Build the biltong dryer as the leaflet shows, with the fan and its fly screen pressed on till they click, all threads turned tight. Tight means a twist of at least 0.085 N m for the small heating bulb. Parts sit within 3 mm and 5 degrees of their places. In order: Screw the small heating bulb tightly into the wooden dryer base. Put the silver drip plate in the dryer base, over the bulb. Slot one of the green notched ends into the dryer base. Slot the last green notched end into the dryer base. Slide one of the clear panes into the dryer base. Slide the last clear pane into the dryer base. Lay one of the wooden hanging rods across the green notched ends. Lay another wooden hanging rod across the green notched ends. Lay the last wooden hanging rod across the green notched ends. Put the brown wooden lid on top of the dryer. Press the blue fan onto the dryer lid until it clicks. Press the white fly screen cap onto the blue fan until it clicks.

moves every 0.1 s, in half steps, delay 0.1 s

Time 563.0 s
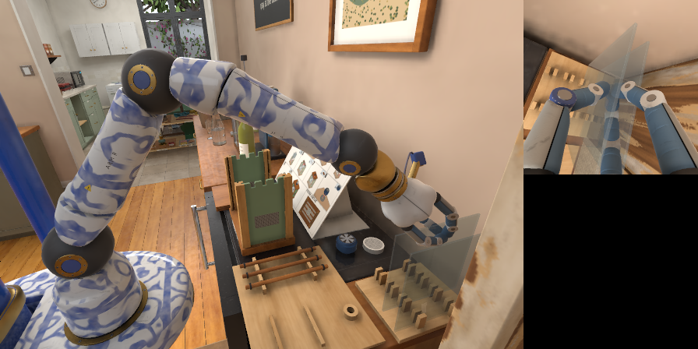C526 R580584352571570503515489402000t500491646i505505646m495505646e460512359

R494452503513496505500
R486456515506490506500i467479466
R474454533498482511500
R462448545492474514500
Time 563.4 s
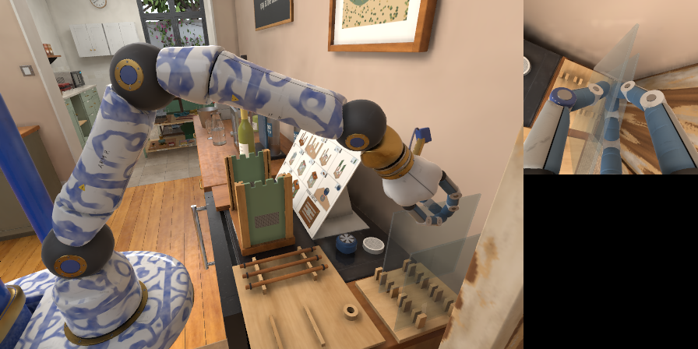C526 R577573354568573512521497402000t500491646i505504646m495505646e458510357

R455444553490468513500
R454444554490466513500
R455444557492464514500
R454446559493462512500
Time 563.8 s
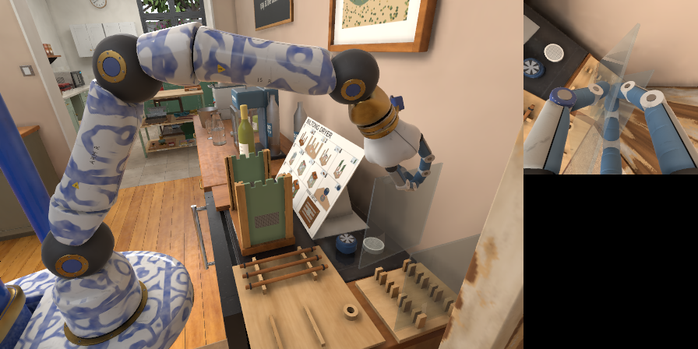C526 R568561366556580521543493410000t500491646i505504646m495504646e452507358

R452448558496462511500
R449450558496462511500
R449452558498462511500
R447456559499462509500
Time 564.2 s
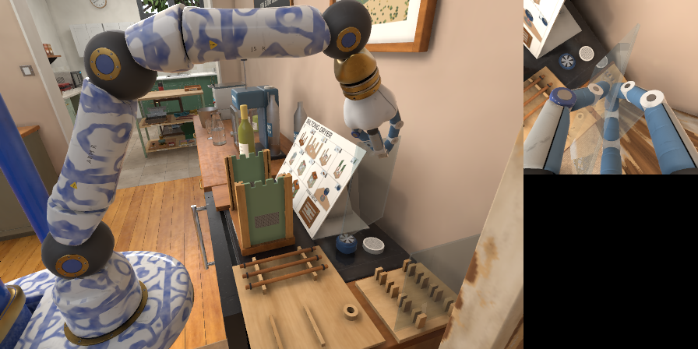C526 R558551377544584530564494423000t500491646i505504646m495504646e450506358

R444458560500462507500
R443462562502462508500
R443468562502460508500
R442470563503460506500
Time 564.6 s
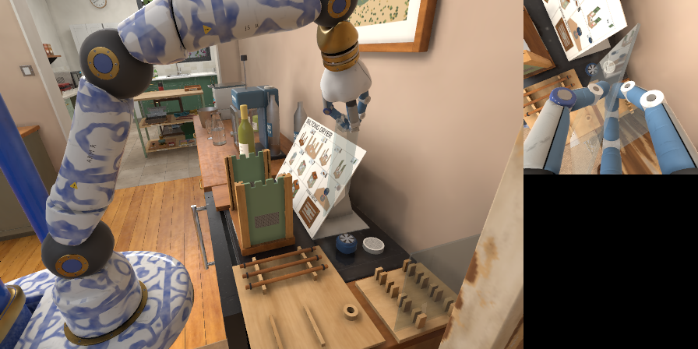C526 R544541391528587542585499447000t500491646i505504646m495504646e448505358

R442470563507462504500
R442468563510462503500
R445468563510462503500
R446468564511462502500
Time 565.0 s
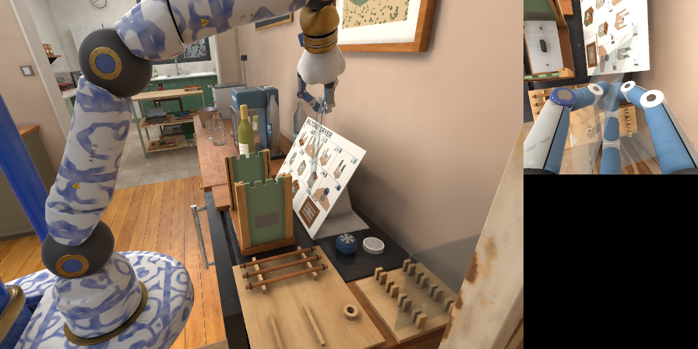C526 R532533405512585551596502473000t500491646i505504646m495504646e448505359

R445470565513462501500
R444476564514464499500
R445488563517464498500
R448500560517466498500
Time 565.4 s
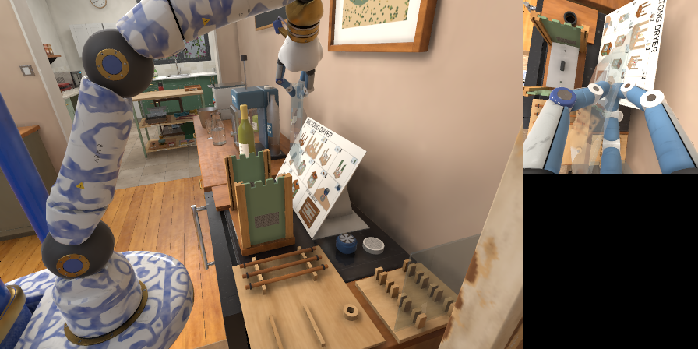C526 R519527419498580560600503500000t500491646i505504646m495504646e448505360

R455510553515472497500
R459516546514476496500
R468518535513482498500
R479516525510488499500
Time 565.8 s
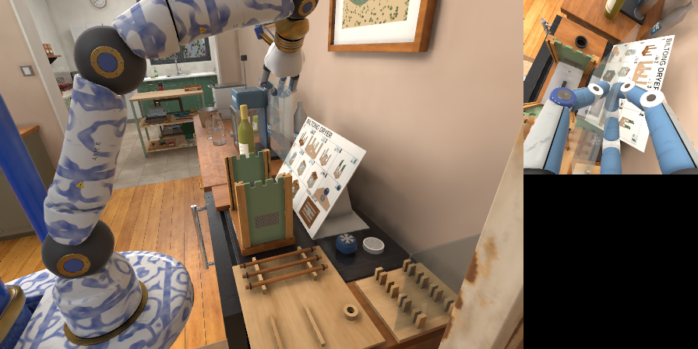C526 R509529431486573567598500520000t500491646i505504646m495504646e445504361

R488510512504492500500
hold
R500502500500500500500
hold
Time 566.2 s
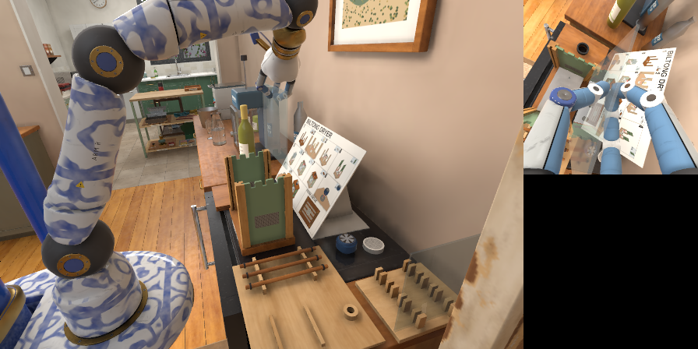C526 R507531433483571568597499525000t500491646i505504646m495504646e444504361

hold
hold
R499510502498504499500
R495516504498506496500
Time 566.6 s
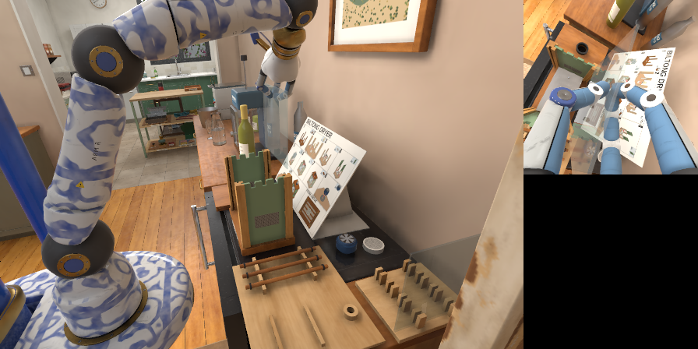C526 R507531433484571569597499524000t500491646i505504646m495504646e444504361

R495512504
hold
hold
hold
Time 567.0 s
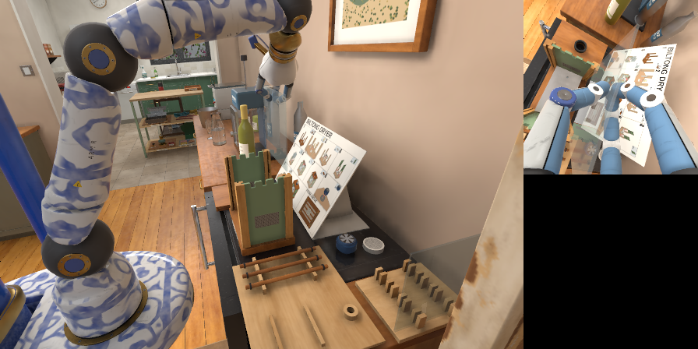C526 R507533434486572568597498522000t500491646i505504646m495504646e442503360

hold
hold
hold
R498508499
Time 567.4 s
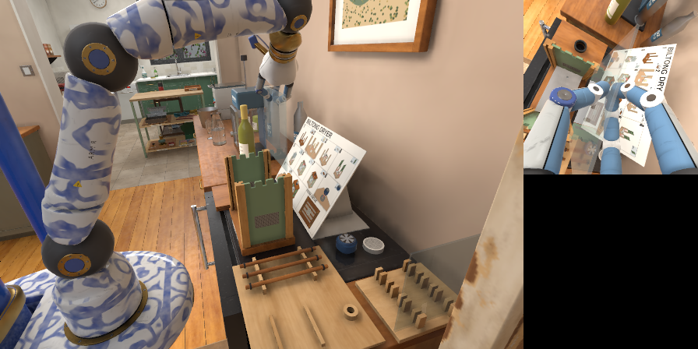C526 R507533434486572568597498522000t500491646i505504646m495504646e442503360

R500514500
R500516500
R500516500
hold
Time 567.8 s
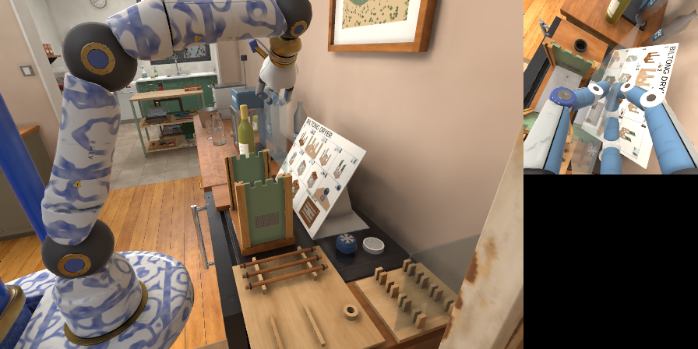C526 R507535434486572568597498522000t500491646i505504646m495504646e442503360

R498504499500502500500
hold
hold
R501522498
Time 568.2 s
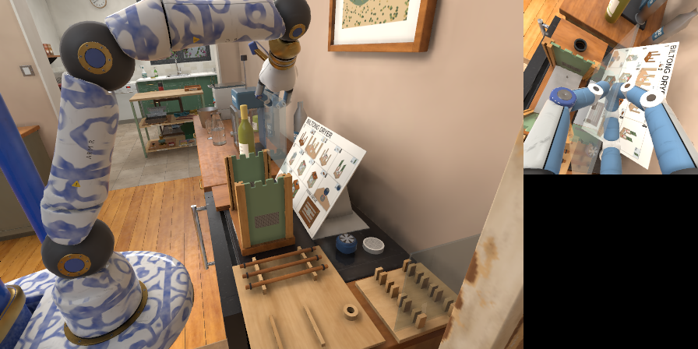C526 R507536434487572568598497522000t500491646i505504646m495504646e441502360

R501544498
R498562499
R498576499
R500586500
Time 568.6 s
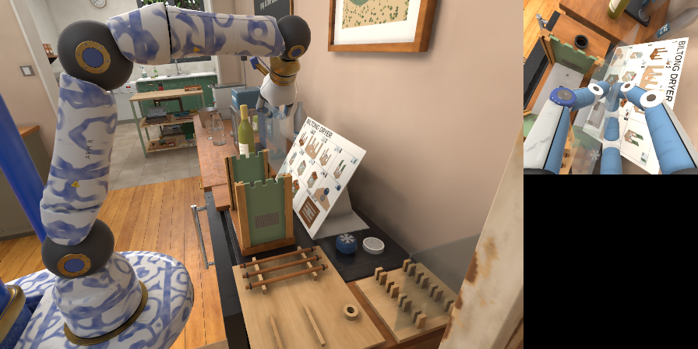C526 R506546434487572569598498522000t500491646i505504646m495504646e440502360

R501592498e504504509
R501590498
R500590500
R500586500
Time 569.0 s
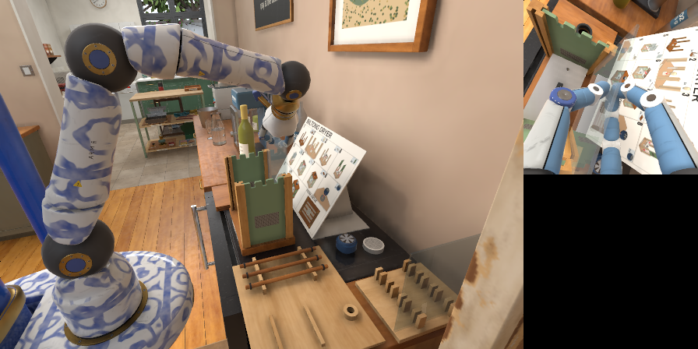C526 R507565434487571569598498522000t500491646i505504646m495504646e442503361

R500578500
R499562497
R499544497
R500532500
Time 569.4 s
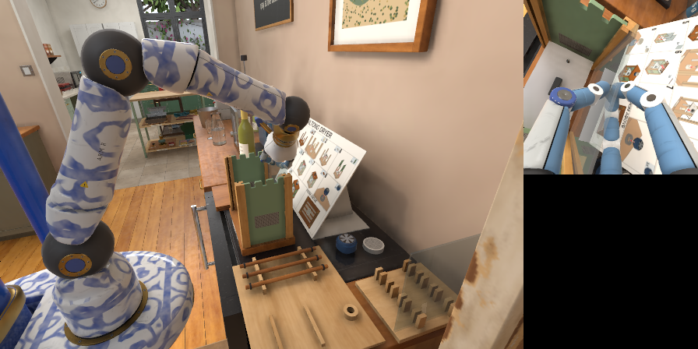C526 R507581434486572569598498522000t500491646i505504646m495504646e446505363

R500526500
hold
hold
hold
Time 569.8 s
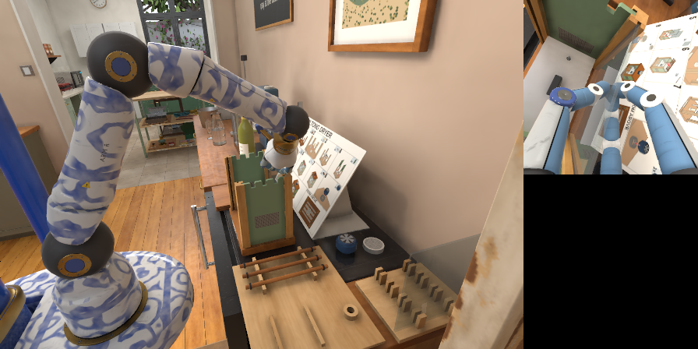C526 R506584434487572569598497522000t500491646i505504646m495504646e448506363

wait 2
Rt500516491i481488486m518488486
R500502500t500501500i499500500m501500500
Rt500499500i501500500m499500500
R500502500t500499499i501500499m499500499
Rt500499499i501500499m499500499
Rt500498499i502501499m498501499
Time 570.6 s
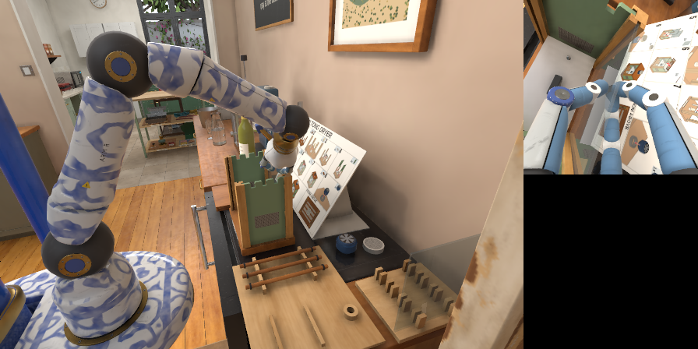C526 R507584434487572568598498522004t500488646i507506646m493506646e447506363

Rt500493500i507503500m493503500
Rt500492500i507503500
Rt500496501i506502501m494502501
R500498500t500500501
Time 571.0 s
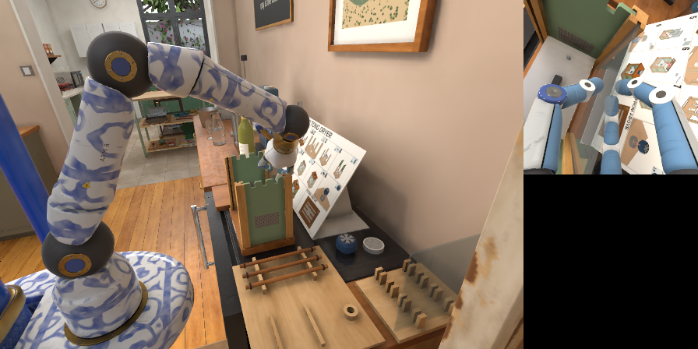C526 R507584434487572568598498522017t500481646i513508646m487509646e447506363

R500478500
R501456498t500501500
R503450490497504501500m499500500
R511454481495508501500
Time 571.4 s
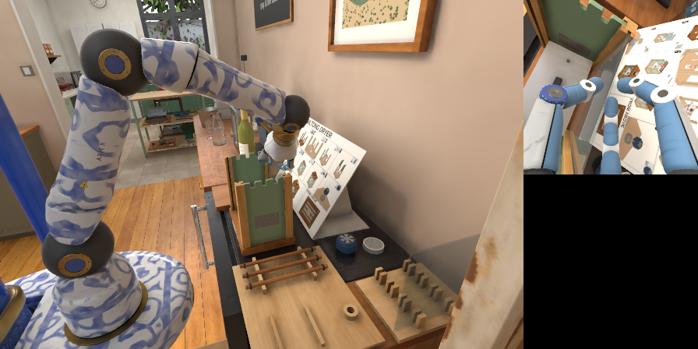C526 R507579434487572568598498521019t500482647i515509647m485509646e446505362

R524458463492516502500
R535458444489526503500
R542460432488530505500
R546460430486532504500
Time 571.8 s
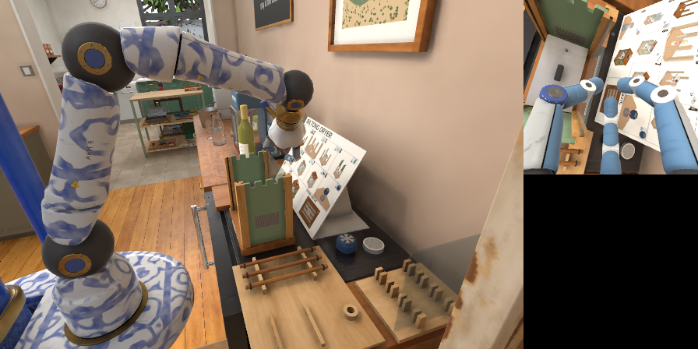C526 R513568424496576564600500506019t500482647i515509647m485509646e442503360

R547466428487534502500
R547468428490536501500
R547474428490534501500
R553484426491536499500
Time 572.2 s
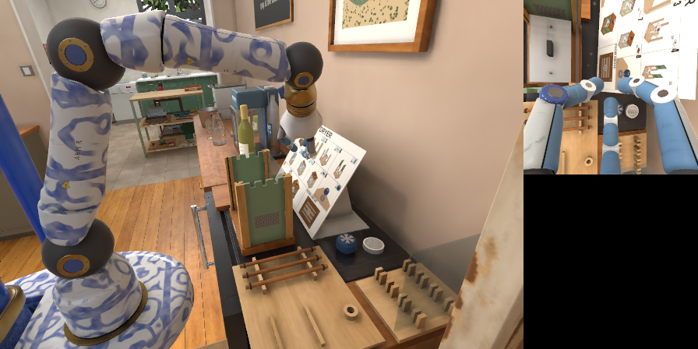C526 R524560408510581557598502480019t500482647i515509647m485509646e439502357

R554494425494536499500
R554504425495536497500
R557514422495536497500
R558518425498536496500
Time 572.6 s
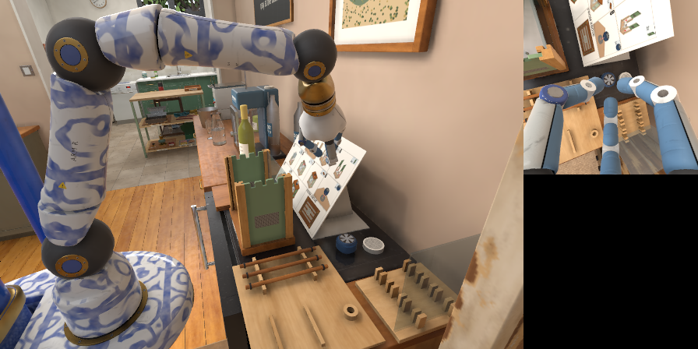C526 R536559392525584549589500455019t500482647i515509647m485509646e440502355

R555518426499536495500
R553516426499536495500
R552514428501536494500
R553514426502536492500
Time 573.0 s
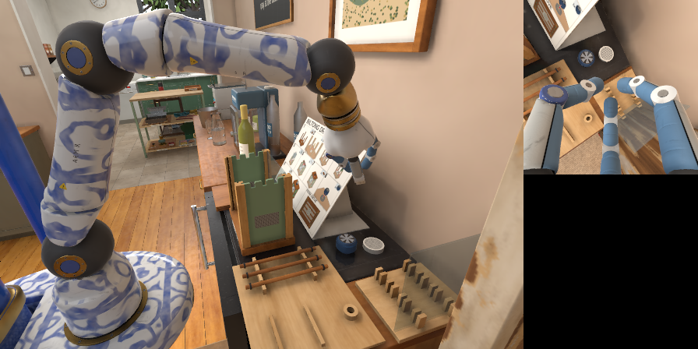C526 R549562375539583539574497433019t500482647i515509647m485509646e444503354

R554516425503536490500
R554518427506536490500
R554522427506536490500
R554528427508534491500
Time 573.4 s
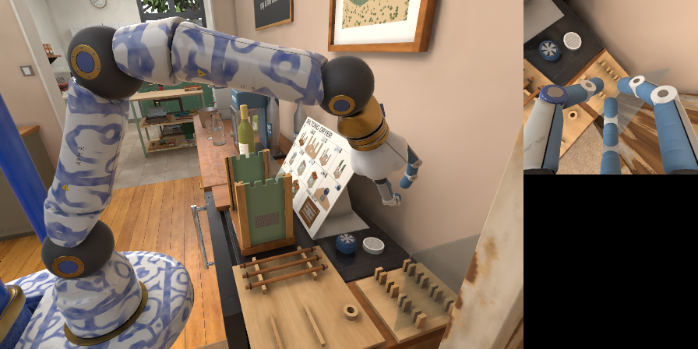C526 R561566359553579530553496415019t500482647i515509647m485509646e448505352

R552532431509532489500
R549532436508528486500
R538528451507524488500e523512497
R527524465507518492500
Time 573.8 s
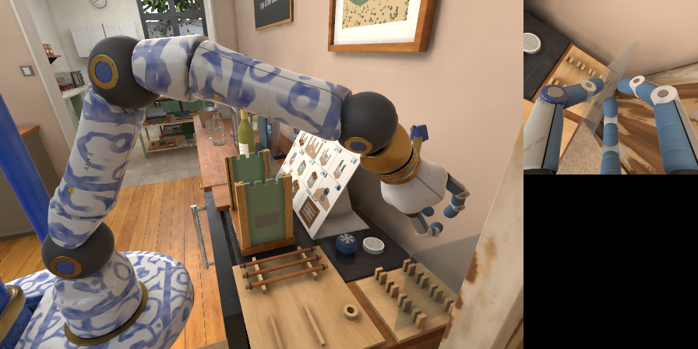C526 R572571344565573521533499406019t500482647i515509647m485509646e455508350

R513514482
R503506495
hold
hold
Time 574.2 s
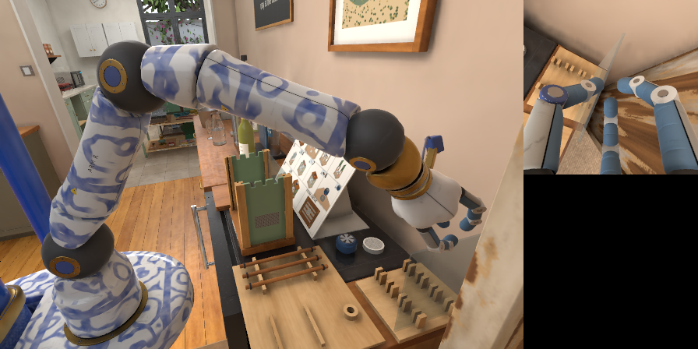C526 R575574340568571519527500404019t500482647i515509647m485509646e457510350

hold
hold
R519512504
R534522509
R537532508500502500500
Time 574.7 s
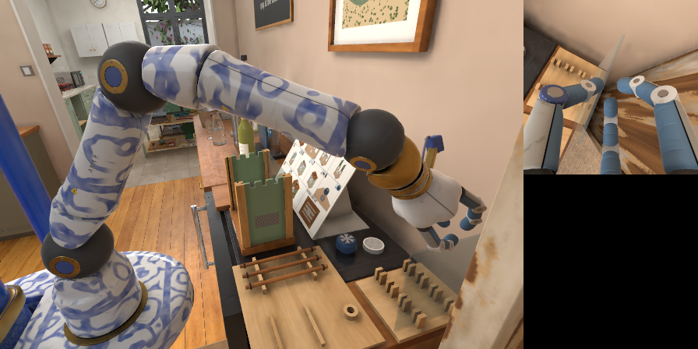C526 R576574341568571519527500404019t500482647i515509647m485509646e459511350

R526534506
R512538503
R504544500t500503500i497498500m502499500
R500542500t500505500i496497500m504498500
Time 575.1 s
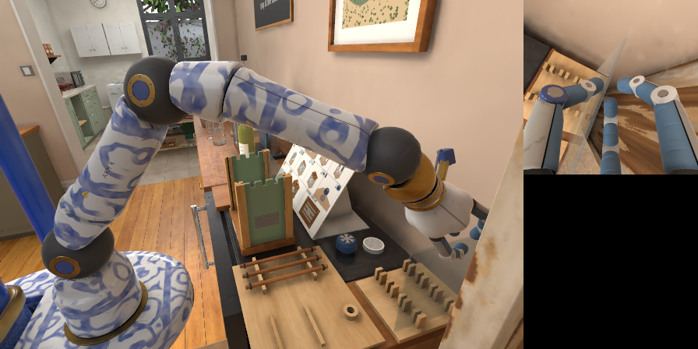C526 R582580342568571519527500404019t500482647i515509647m485509646e465515350

R498536499t500505500i495497500
R498522499t500505500i495497500m504498500
R500508500t500505500i495497500m504498500
Rt500501500i499499500m504498500
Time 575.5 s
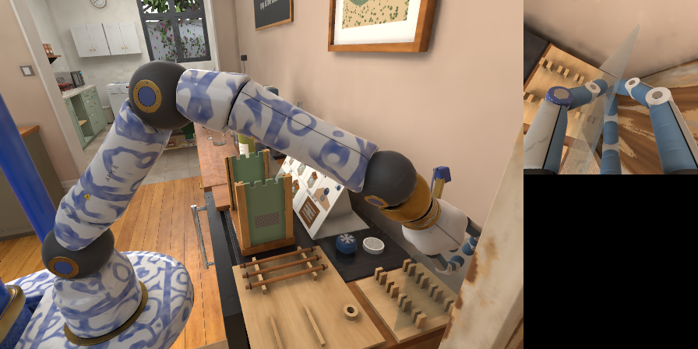C526 R582588342568571519526500404009t500487647i510506647m488507646e467516349

Rm504497500
Rm505497500
Rm505496499
Rt500507497i492495496m507495496
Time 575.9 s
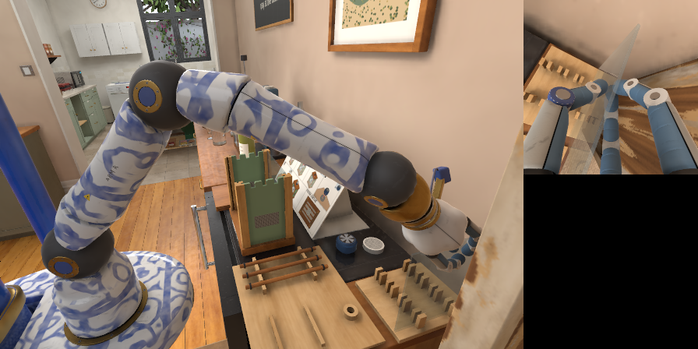C526 R582588342568571519526500404006t500487647i510506647m493505648e467516349

Rt500519490i478487484m520487484
Rt500529481i468481471m531481470
Rt500530478i467480467m533480465
Ri467480467m532480466
Rt500529479
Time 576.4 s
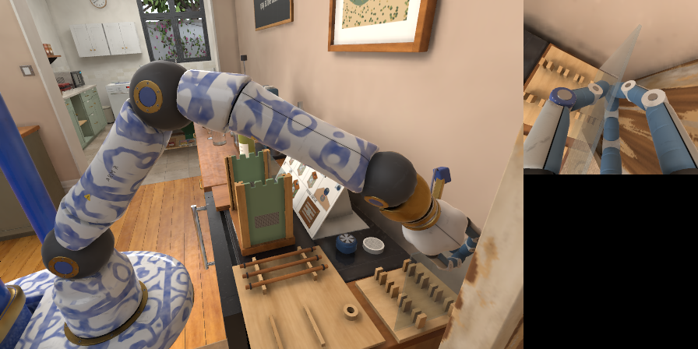C526 R583588342568571519526500404000t500490646i505504645m495504646e467516349

R498500499m532480467
R498488499
R500472500
R499456502
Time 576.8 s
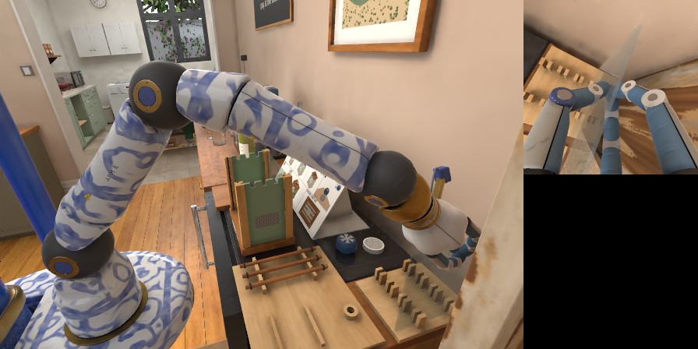C526 R582588342568571519526500404000t500491646i505504645m495504646e466516349

R496444502500498500500
R485446510497494501500
R470450524495488504500
R452446539492480509500
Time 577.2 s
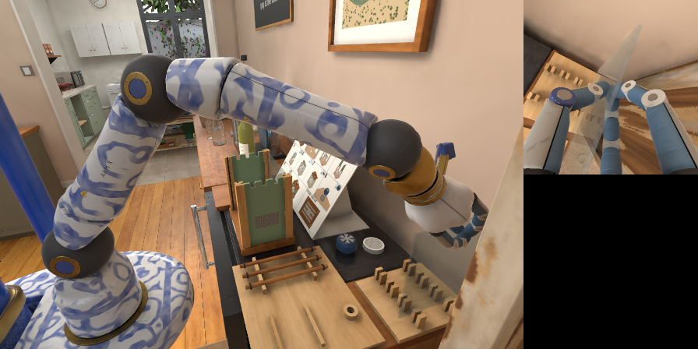C526 R581576343567571520528500404000t500491646i505504645m496504646e463514351

R438438550491472511500
R432436553491470511500
R429436553491468511500
R430436556491466511500
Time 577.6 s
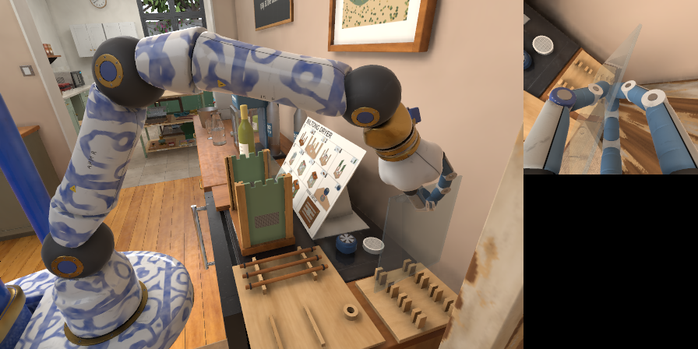C526 R571565352560576526543497410000t500491646i505504645m496504646e453507352

R429436558494466510500
R429438558497466510500
R427438557497464510500
R427440557498464508500
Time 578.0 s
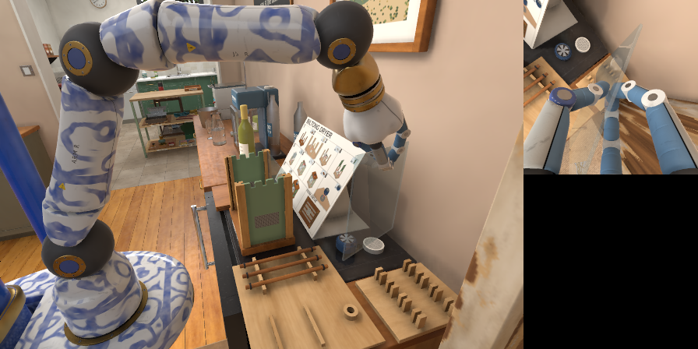C526 R553550366545582535566496425000t500491646i505504645m495504646e444503353

R428442560499464506500
R427444561501464505500
R425448560501464505500
R422452561504464505500
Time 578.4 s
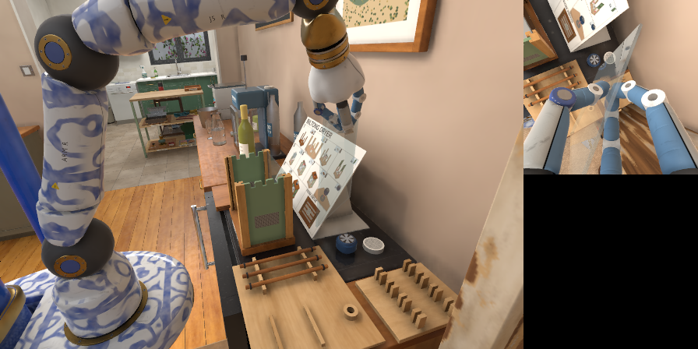C526 R537537378532584544583498445000t500491646i505504645m495504646e438501352

R421454563504464505500
R418460565505464503500
R417468567507464504500
R414478568508464502500
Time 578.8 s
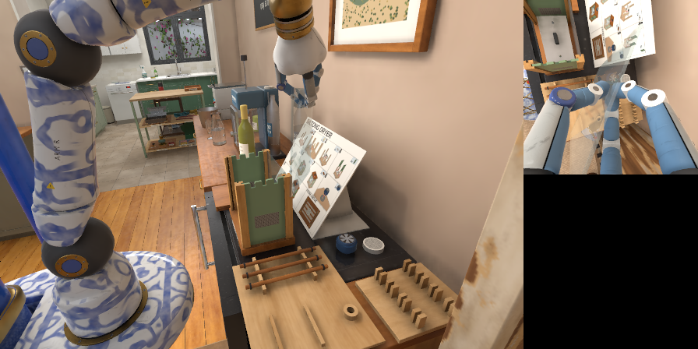C526 R520526392517583552595501467000t500491646i505504645m495504646e432499352

R414486568508464502500
R411494568509464501500
R411504568511464502500
R412514567513466501500
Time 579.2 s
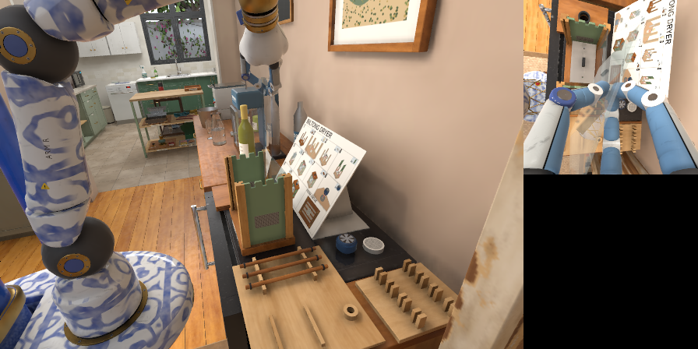C526 R503523404504581559599502490000t500491646i505504645m495504646e424497351

R420522562513468501500
R428526555512472500500
R439528548512476500500
R455526534512482500500
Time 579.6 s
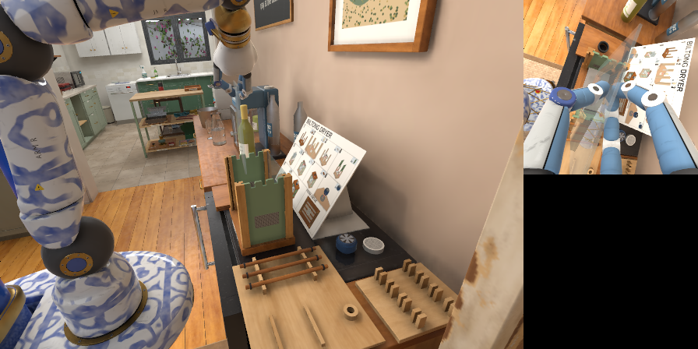C526 R483526420488575565599502516000t500491646i505504645m496504646e417497349

R468520523509488501500
R481510512504494500500
R495504504
hold
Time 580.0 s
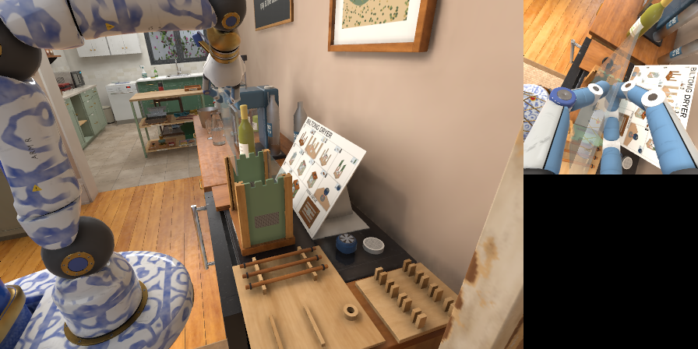C526 R475530425482571568597500525000t500491646i505504645m495504646e414496348

R501502498
hold
hold
R498512499497498501500
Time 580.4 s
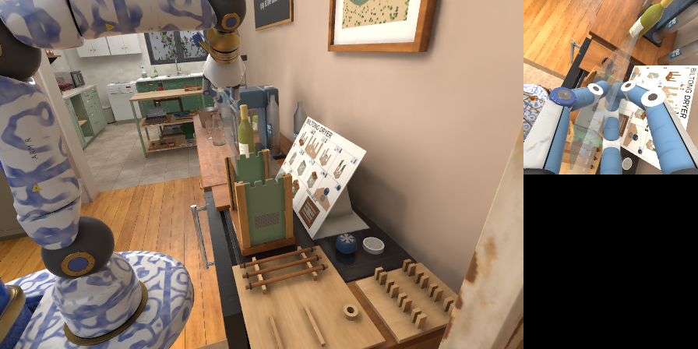C526 R475530425482571568597500526000t500491646i505504645m495504646e414496348

R498522499496498500500
R500518500
hold
hold
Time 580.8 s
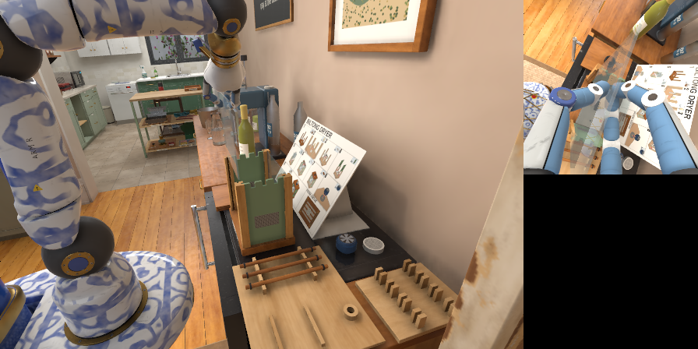C526 R475533425481572567596501526000t500491646i505504645m495504646e414496348

hold
hold
hold
hold
R499508497499502502500
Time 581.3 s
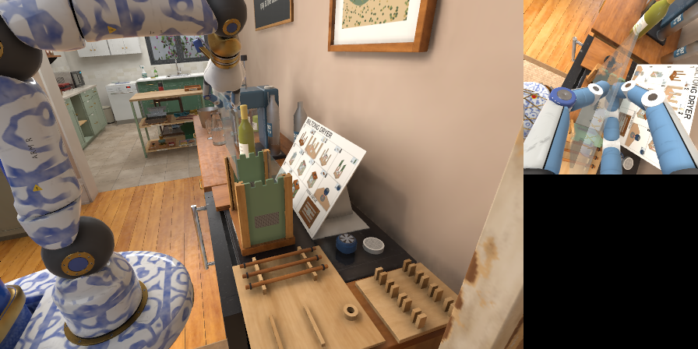C526 R475533425481572567596501526000t500491646i505504645m496504646e414496348

R499514497
R500516500
R502514501
R500510500
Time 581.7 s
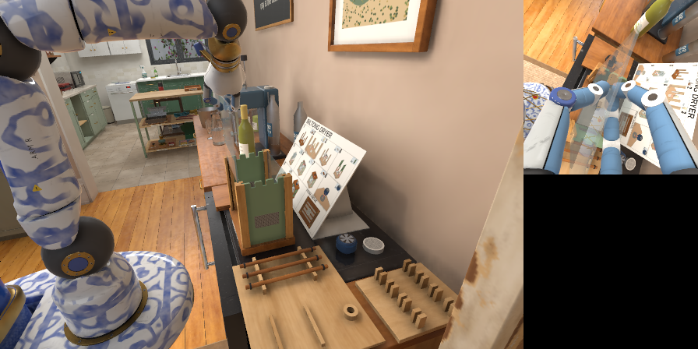C526 R475535425481572567597501526000t500491646i505504645m496504646e414496348

hold
hold
hold
R501522498
